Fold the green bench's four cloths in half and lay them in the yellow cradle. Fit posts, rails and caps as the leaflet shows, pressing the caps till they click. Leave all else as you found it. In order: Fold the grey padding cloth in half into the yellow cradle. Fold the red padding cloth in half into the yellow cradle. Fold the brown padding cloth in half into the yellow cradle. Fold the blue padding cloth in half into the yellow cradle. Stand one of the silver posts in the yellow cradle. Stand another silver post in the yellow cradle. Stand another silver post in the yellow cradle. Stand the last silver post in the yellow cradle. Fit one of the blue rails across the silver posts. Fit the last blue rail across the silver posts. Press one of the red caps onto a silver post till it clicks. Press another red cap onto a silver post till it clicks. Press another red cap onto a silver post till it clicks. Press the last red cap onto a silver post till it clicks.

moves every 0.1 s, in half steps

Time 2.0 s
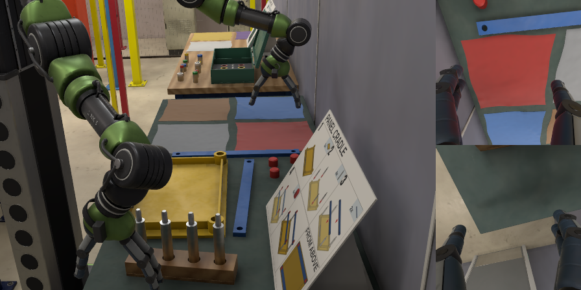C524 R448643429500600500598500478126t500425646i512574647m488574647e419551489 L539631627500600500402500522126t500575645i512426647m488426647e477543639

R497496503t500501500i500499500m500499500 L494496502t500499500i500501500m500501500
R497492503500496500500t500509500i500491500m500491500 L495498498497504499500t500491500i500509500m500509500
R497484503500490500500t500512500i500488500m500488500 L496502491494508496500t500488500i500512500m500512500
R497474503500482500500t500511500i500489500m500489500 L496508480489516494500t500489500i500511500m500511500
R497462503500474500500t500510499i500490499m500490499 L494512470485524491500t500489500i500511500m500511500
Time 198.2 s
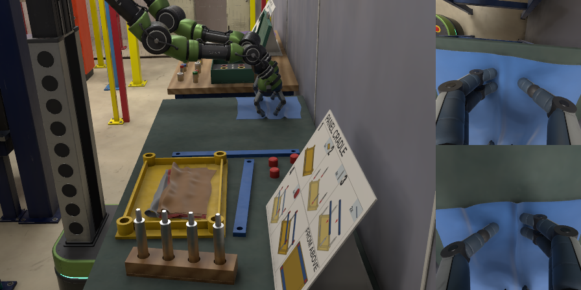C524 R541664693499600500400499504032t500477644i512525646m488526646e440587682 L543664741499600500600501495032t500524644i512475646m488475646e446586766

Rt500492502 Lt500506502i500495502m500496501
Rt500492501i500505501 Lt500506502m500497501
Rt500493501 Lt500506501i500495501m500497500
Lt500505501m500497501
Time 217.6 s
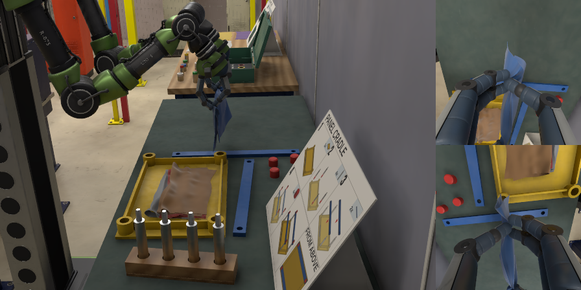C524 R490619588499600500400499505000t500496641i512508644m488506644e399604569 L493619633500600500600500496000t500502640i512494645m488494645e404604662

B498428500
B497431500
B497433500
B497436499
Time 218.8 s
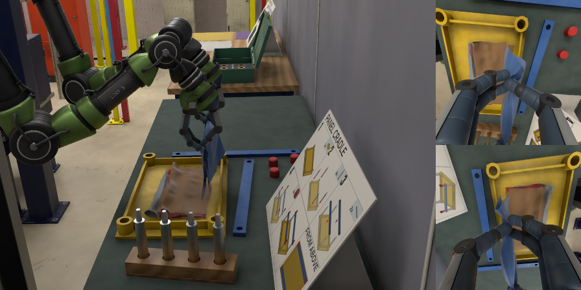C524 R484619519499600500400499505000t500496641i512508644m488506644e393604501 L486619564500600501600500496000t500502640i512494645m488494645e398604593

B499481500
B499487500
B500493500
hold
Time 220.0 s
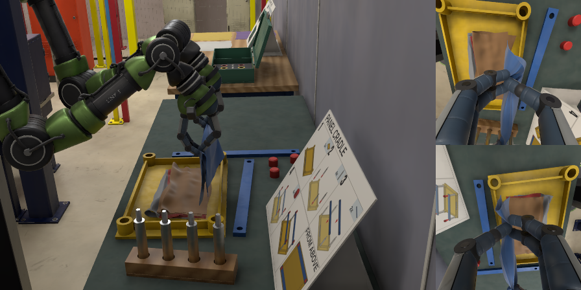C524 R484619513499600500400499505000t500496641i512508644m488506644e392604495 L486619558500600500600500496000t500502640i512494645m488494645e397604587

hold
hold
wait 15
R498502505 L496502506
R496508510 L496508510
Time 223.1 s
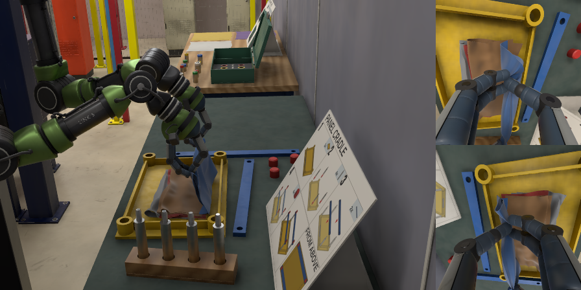C524 R476636518516599499401516504000t500496641i512508644m488506644e374607491 L478635563515599500599485496000t500502640i512494645m488494645e377608596

R458518503500500485500 L457518501499500483500
R457520501500500485500 L457520501500500485500
R457522501500500485500 L460522502498500486500
R457524501499500487500 L460526502499500487500m500514493
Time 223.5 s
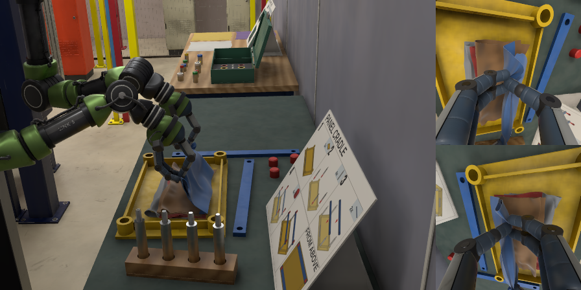C524 R469639518524597499403524504000t500496641i512508644m488506644e363608486 L471639563524597499597476496000t500502640i512494645m488494645e366608600

R460526502499500487500 L460528502500500489500
R464528502500500489500 L461530501500500489500
R466532501500500489500 L464532502500500489500
R466534501500500489500 L466534501500500489500t500487493i500514493
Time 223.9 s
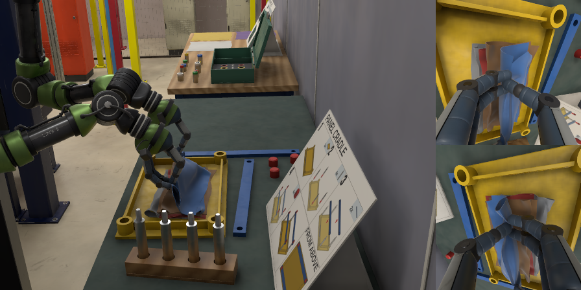C524 R464644519530595499405530504000t500496641i512508644m488506644e354607482 L465644564530595499595470497000t500500639i512496643m488496644e357606605

R465536500500500489500 L468534501500500489500i500512494m500512494
R468534501500500489500 L468534501500500489500
R471532499501500491500 L470532502499502492500
R474530500500498494500 L474530500499502492500
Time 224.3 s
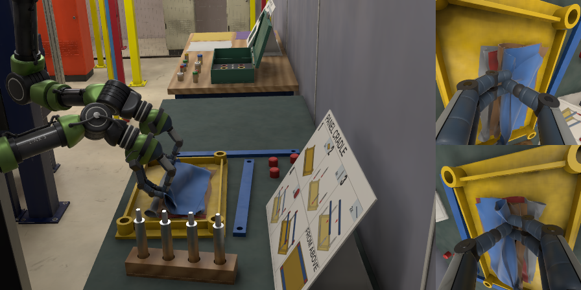C524 R459650519536593499407536504000t500496641i512508644m488506644e348606478 L460650564535594499594465496000t500499639i512496644m488496644e351605610

R478526500500498496500 L478526500
R483520501500500496500 L485520500500500496500
L490512502
R494506500
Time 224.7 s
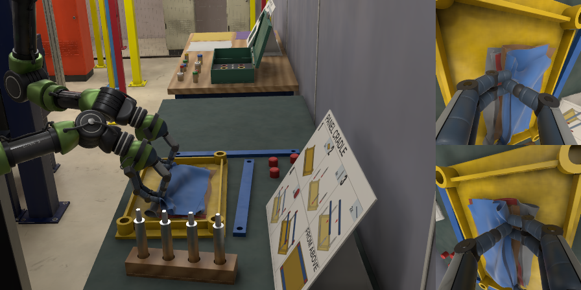C524 R456653519538593499407538504000t500496641i512508644m488506644e345605475 L458653564537593499593463496000t500499639i512496644m488496644e349604613

hold
hold
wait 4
L502500499
hold
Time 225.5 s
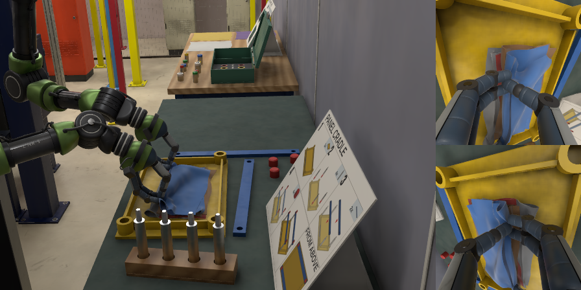C524 R456653519538593499407538504000t500496641i512508644m488506644e345605475 L458653564537593499593463496000t500499639i512496644m488496644e349604613

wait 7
Rt500513493i500487494m500488494 Lt500490495i500511495m500511495
Rt500505498i500494498m500495498 Lt500499499i500503498m500503498
Rt500492503i500504501m500506501 Lt500512505i500492502m500492502
Rt500486504i500509502m500511502 Lt500518506i500487503m500487503
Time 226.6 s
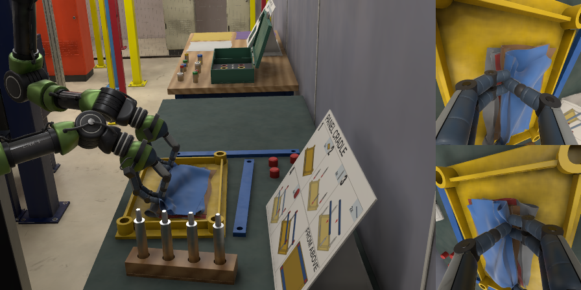C524 R456653519538593499407538504000t500493642i512509645m488509645e345605475 L458653564537593499593463496000t500504642i512493645m488493645e349604612

Rt500484504i500510502m500511502 Lt500517505
Rt500490502i500507501m500507501 Lt500510502
Rt500497501
hold
L496498500m500499500
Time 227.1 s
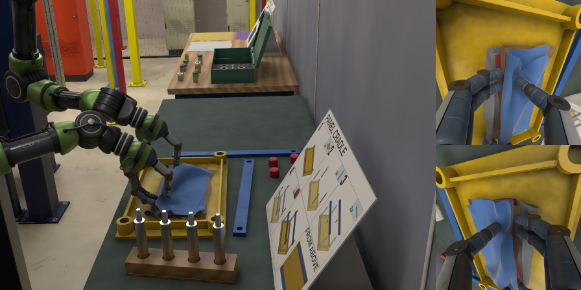C524 R456653519538593499407538504019t500481645i512518646m488518646e345605475 L458653564537593499593463496018t500518645i512483647m488483647e349604612

R494498500 L492498501
R489498500i500499500 L487498501
R483496501499500503500 L484496503
R483494501t500493500i500507500m500507500 L482494503499500503500t500506500i500493500m500494500
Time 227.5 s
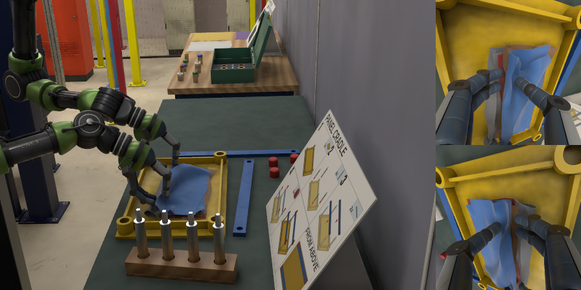C524 R455653519537593499407537504019t500482646i512517646m488518646e345605474 L457653564537593498593462496018t500518645i512483647m488483647e348604613

R485490500500500504500t500487500i500513500m500512500 L483490505500500504500t500513500i500487500m500487500
R491484499499500509500 L488484507500500511500i500488500
R495476498501500517500 L493476509501500517500
R500468496501502523500 L501466513501500523500
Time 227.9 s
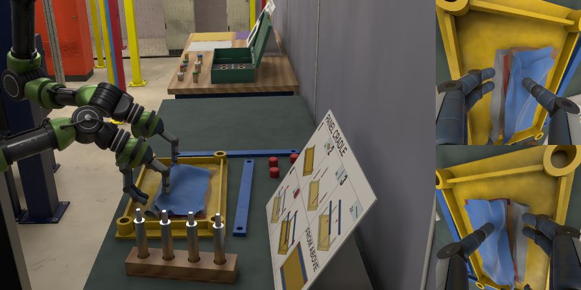C524 R453651519533594498406533504042t500470646i512529646m488529646e345605475 L455651565533594499594467496042t500530645i512471647m488471647e347603613

R504462494501502528500 L505462513501500528500
R510462492502500530500 L513460514502500530500
R520460491502500530500 L521460513502500530500
R529462488501500528500 L531460513501500528500
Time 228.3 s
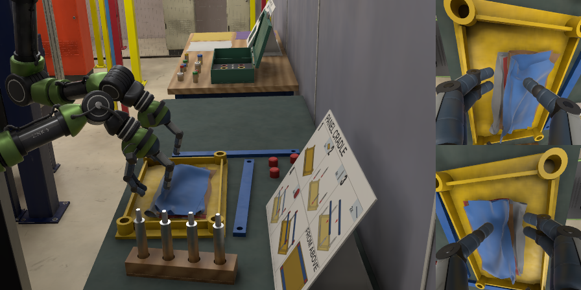C524 R454645518517599499402517505044t500469646i512530646m488530646e351607480 L456645567517599499598483496044t500531645i512470647m488470647e353606607

R539462486500500526500 L541464511502500525500
R544466486499500524500 L545468509501500523500
R540472487500500520500 L540474507501500519500
R529480492501500513500 L528480505501500513500
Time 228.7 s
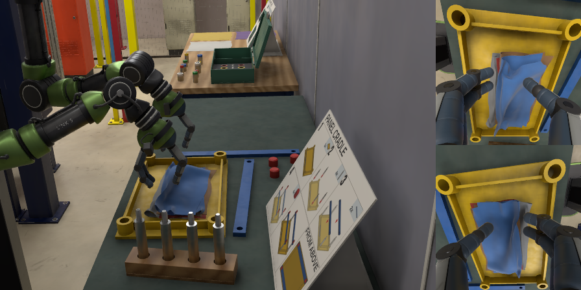C524 R461639515503600499400503505044t500469646i512530646m488530646e364608487 L463639569503600500600497496044t500531645i512470647m488470647e366608600

R515488494500500506500 L515488505500500506500
hold
L498496501
hold
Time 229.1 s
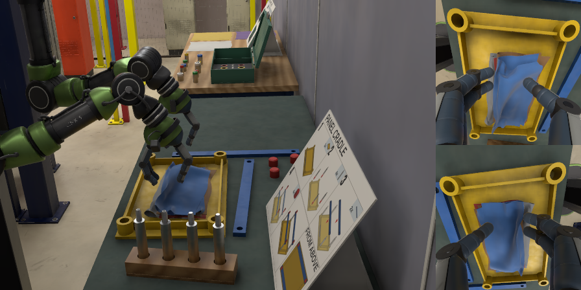C524 R463638515500600500400500505044t500469646i512530646m488530646e367608488 L465638570500600500600500496044t500531645i512470647m488470647e370608598

hold
hold
hold
R497494499m500501500 L502502490t500493500i500507500m500507500
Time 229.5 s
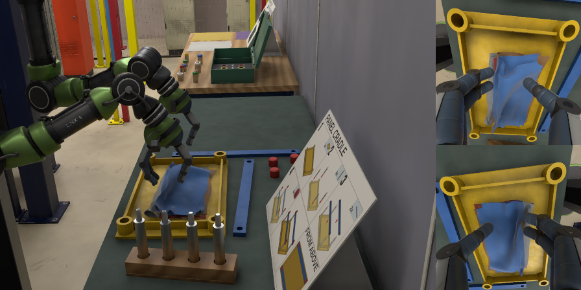C524 R463638515500600500400500505044t500469646i512530646m488530646e367608488 L465638569500600500600500496044t500531645i512470647m488470647e370608598

R497488499500502500500 L507506480t500496500i500501500m500502500
R500482494500506500500 L515512468t500493498i500506498m500506498
R502476490500510500500 L519516457t500497500i500504500m500504500
R506472484500516500500 L524520453500502500500t500496500i500505500m500505500
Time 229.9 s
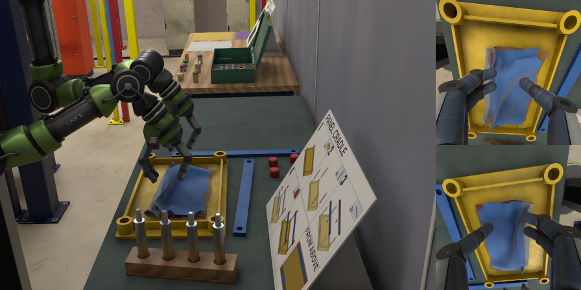C524 R463636514500600500400500507044t500469646i512530646m488530646e368608489 L467640565500600500600500496032t500524644i512476646m488476646e373608597

R508468477500518500500 L523524451
R510468472500520500500 L521528457t500496500i500505500m500505500
R513466469500522500500 L517530463500500500500t500494499i500505499m500505499
R515466463500524500500 L512532471t500485495i500512496m500512496
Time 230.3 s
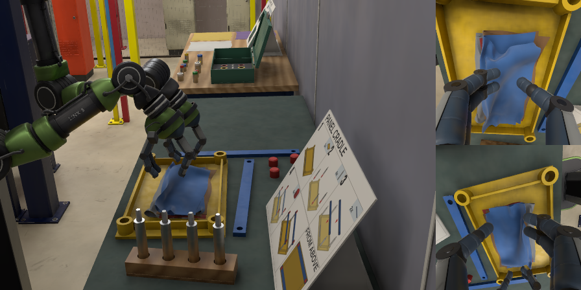C524 R465631510500600500402500518044t500469646i512530646m488530646e371608489 L471644558500600500600500495022t500520645i512481646m488481646e377608595

R517466458500528500500 L507534480t500498500i500502500m500502500
R523466451500532500500 L505538485t500494498i500506499m500506499
R528466443500534500500 L502540490t500507503i500495502m500495502
R530472437498534501500 L502534495
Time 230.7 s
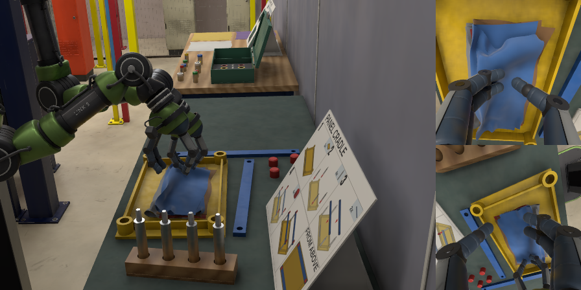C524 R469625502500600501406500535044t500469646i512530646m488530646e377607490 L472651554500600500600500495010t500514643i512486645m488486645e379608594

R529476436498534501500 L501526502
R530482437498532501500 L502516514
R529486440500532500500 L503510527
R528492443500530500500 L504504535
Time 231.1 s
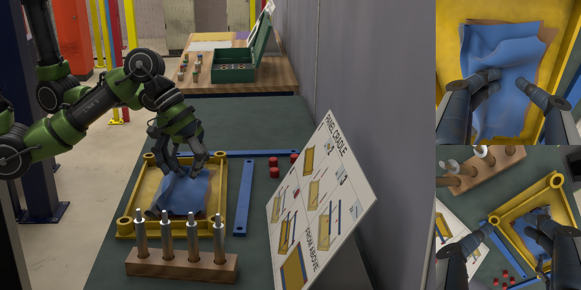C524 R474622491499600500415499552044t500469646i512530646m488530646e384606490 L473654556500600500600500495020t500519645i512482646m488482646e378608594

R527494445499528498500 L505502537
R528496447497528499500 L503500538
R528498449497528499500 L502500536
R528498449498528501500 L501498534
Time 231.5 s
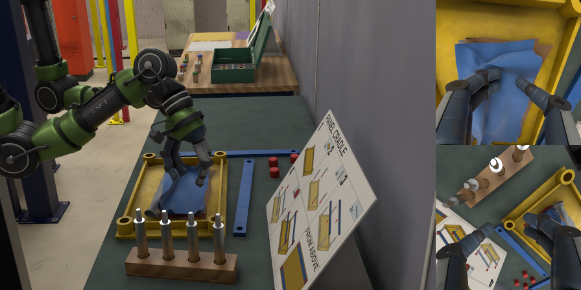C524 R479621482500600500425500566044t500469646i512530646m488530646e389605489 L474655562500600500600500495020t500519645i512482646m488482646e377608596

R527498452500526500500 L501498532
R525498452500526500500 L501498534
R525500452500524500500 L501500534
R524498455499524498500 L500500535
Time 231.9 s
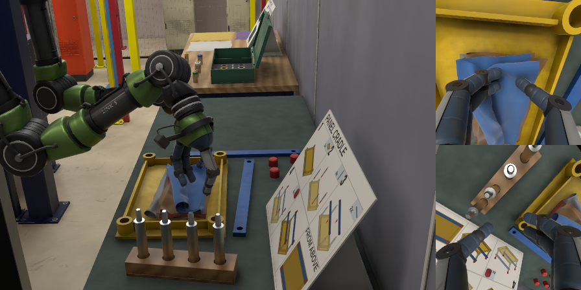C524 R484621474499600501436499577044t500469646i512530646m488530646e395603487 L475655568500600500600500495020t500519645i512482646m488482646e375608596

R525498457499522498500 L499500533
R525498461499522498500 L499500533
R524498464500522500500 L501500532
R521498467500520500500 L501498532
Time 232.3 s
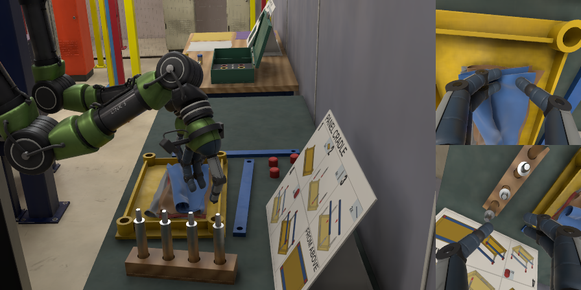C524 R488621467500600501446499584044t500469646i512530646m488530646e400601486 L475655573500600500600500495020t500519645i512482646m488482646e374608597

R520498470498518501500 L501494532
R517498473498516501500 L500484530
R516498476499516498500 L502472530
R514498481499512498500 L500460526
